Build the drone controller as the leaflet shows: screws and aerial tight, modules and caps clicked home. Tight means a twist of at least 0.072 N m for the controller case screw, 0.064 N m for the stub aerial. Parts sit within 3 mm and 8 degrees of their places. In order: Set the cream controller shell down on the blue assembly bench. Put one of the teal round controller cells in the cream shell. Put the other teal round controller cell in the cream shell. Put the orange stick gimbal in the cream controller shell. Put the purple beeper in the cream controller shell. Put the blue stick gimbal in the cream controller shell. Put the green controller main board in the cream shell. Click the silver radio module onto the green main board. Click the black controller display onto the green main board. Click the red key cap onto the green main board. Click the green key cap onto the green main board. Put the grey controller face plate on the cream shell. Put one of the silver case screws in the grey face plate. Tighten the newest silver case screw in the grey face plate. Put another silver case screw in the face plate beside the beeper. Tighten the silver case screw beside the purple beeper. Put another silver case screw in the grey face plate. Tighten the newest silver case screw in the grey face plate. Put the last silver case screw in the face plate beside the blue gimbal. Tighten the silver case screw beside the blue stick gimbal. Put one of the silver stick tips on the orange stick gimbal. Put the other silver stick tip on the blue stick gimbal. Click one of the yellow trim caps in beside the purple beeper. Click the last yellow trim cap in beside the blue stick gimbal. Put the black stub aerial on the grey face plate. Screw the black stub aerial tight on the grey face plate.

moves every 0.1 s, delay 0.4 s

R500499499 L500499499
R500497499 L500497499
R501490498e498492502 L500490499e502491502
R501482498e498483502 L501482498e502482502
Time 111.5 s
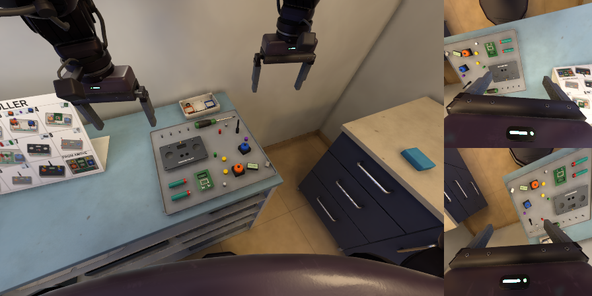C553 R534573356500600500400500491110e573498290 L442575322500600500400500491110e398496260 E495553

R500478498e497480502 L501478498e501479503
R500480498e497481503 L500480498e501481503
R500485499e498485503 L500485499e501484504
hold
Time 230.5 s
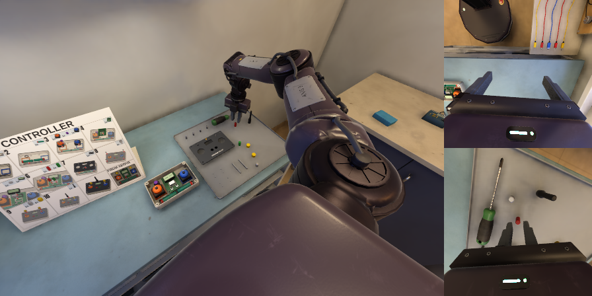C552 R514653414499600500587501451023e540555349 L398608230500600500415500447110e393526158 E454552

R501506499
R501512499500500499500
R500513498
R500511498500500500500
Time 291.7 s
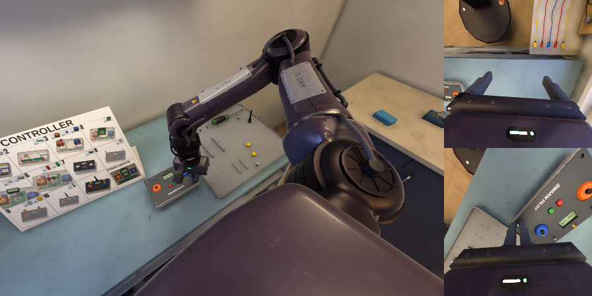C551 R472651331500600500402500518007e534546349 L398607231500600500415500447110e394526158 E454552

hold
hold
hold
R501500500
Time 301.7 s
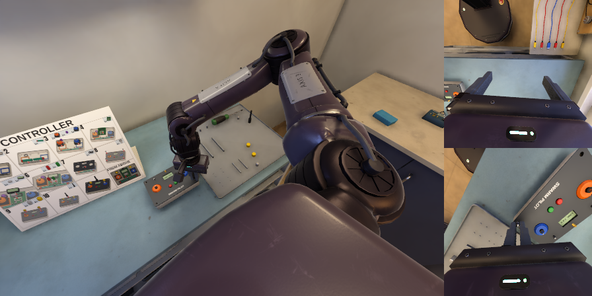C551 R471651332500600500401500516007e534546349 L398607231500600500415500447110e394526158 E454552

hold
hold
hold
hold
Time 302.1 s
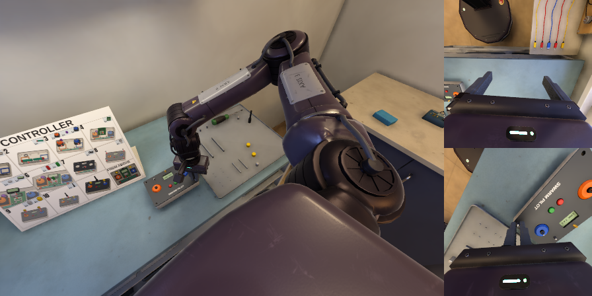C551 R471651332500600499401500516007e534546349 L398607230500600500415500447110e394526158 E454552

hold
hold
hold
hold
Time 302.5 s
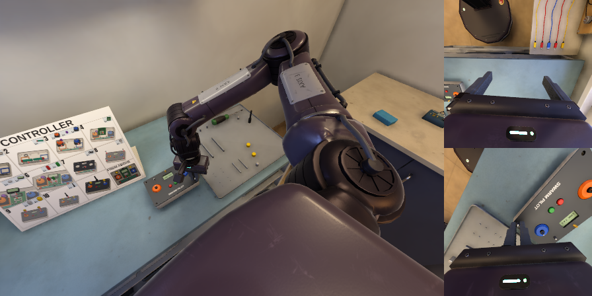C551 R471651332500600500401500516007e534546349 L398607230500600500415500447110e394526158 E454552

hold
hold
hold
hold
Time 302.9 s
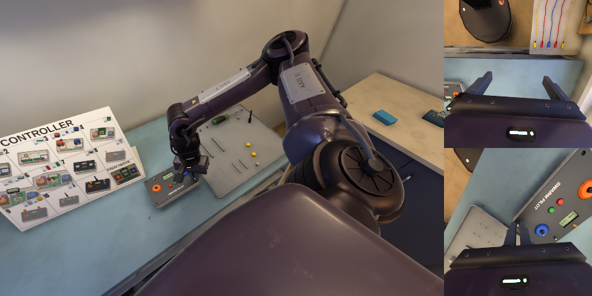C551 R471651332500600500401500516007e534546349 L398607230500600500415500447110e394526158 E454552

hold
hold
hold
hold
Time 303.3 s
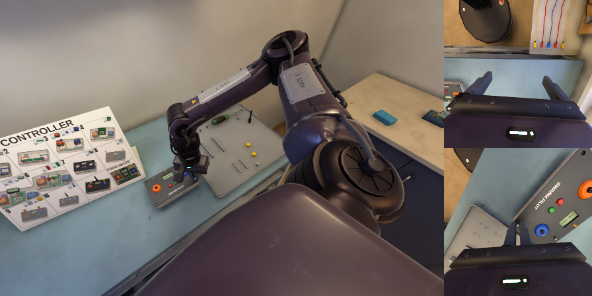C551 R471651332500600500401500516007e534546349 L398607231500600500415500447110e394526158 E454552

hold
hold
hold
hold
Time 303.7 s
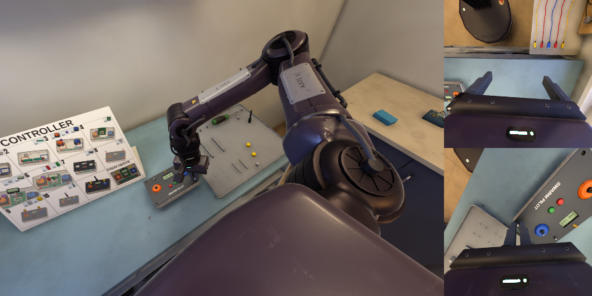C551 R471651332500600500401500516007e534546349 L398607231500600500415500447110e394526158 E454552

hold
hold
hold
hold
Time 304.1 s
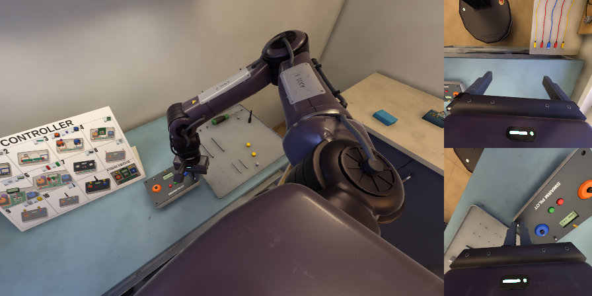C551 R471651332500600500401500516007e534546349 L398607230500600500415500447110e394526158 E454552

hold
hold
hold
hold
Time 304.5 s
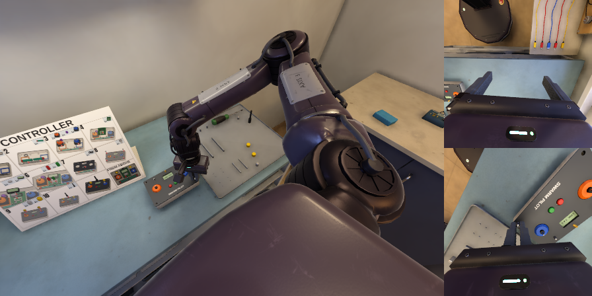C551 R471651332500600500401500516007e534546349 L398607230500600500415500447110e394526158 E454552

hold
hold
hold
hold
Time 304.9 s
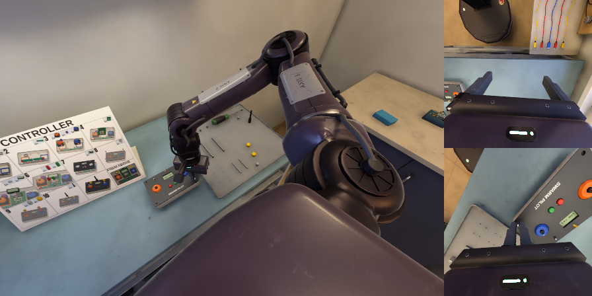C551 R471651332500600500401500516007e534546349 L398607230500600500415500447110e394526158 E454552

R501502499
R501504499500504500500
R501503499500524500500e497503500
R501502500500544500500
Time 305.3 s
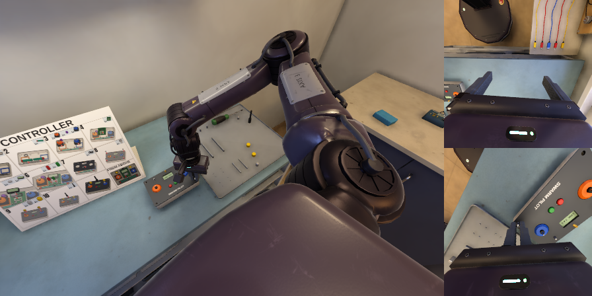C551 R471651332500600500401500516007e534546349 L398607230500600500415500447110e394526158 E454552

R501502500500553500500
R501502500500555500500
R501502500500555500500
R501502500500555500500e500507500
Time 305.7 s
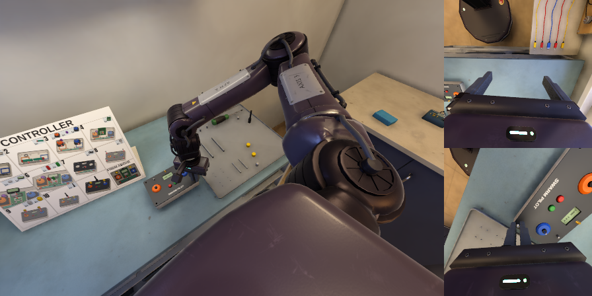C551 R471652332500600500405500532007e533547350 L398607231500600500415500447110e393526158 E454552

R501502500500556500500
R501502500500556500500
R500502500500555500500
R500502500500555500500e499505500
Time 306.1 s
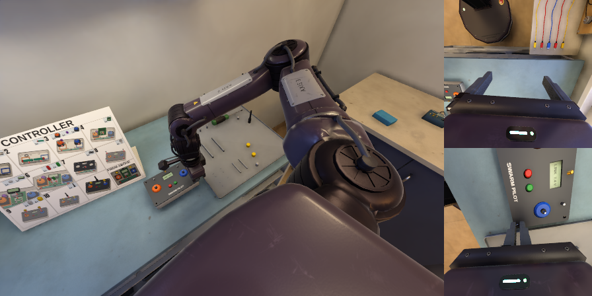C551 R471652332500600499459500591007e536551350 L397608231500600500415500447110e393526159 E454552

R500502500500556500500
R500502500501556500500
R500502500500555500500
R501502500500555500500
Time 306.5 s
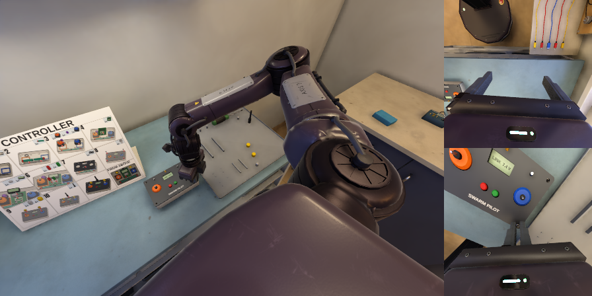C551 R471653332500600500540500592007e537554350 L397608231500600500415500447110e393526159 E454552

R501502500500556500500e499506499
R501501500500556500500
R501501500500555500500
R501501500500555500500e498506499
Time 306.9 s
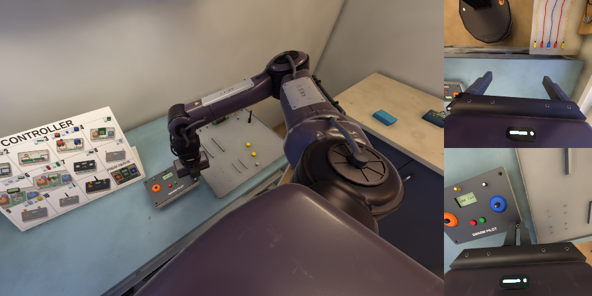C551 R471652332500600500595500530007e537556349 L397607231500600500415500447110e393526159 E454552

R501501500500555500500
R501501500500556500500e496499500
R501501500500556499500
R501501500500555500500e497501500
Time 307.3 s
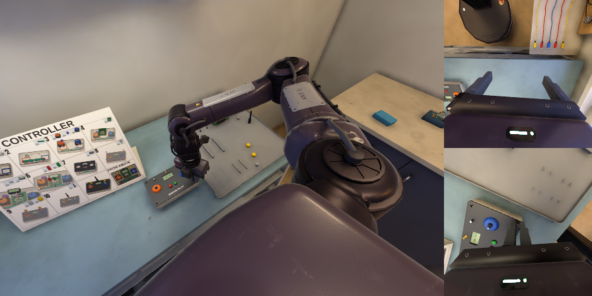C551 R471653332500600500586500449007e538560349 L398608231500600500415500447110e393526159 E454552

R501501500500555500500
R501501500500555500500e498500500
R501501500500556500500e497498500
R501501500500552500500
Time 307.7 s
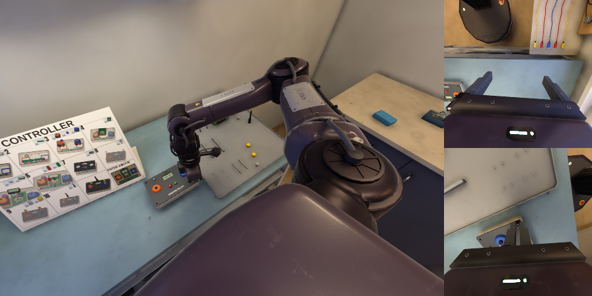C551 R471653332500600500519500402007e538560349 L398608231500600500415500447110e393526159 E454552

R501501500500532500500
hold
hold
hold
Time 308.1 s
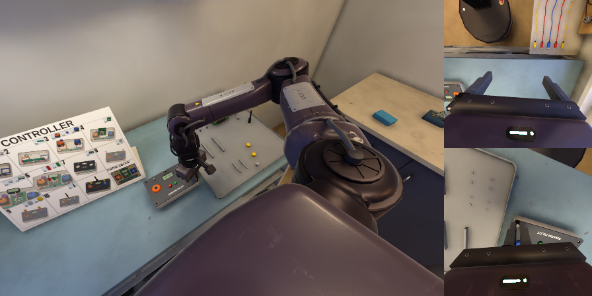C551 R471653332500600500439500421007e538559349 L398608231500600500415500447110e393526158 E454552

R501501500500500500510
R501501499500500500507
hold
hold
hold
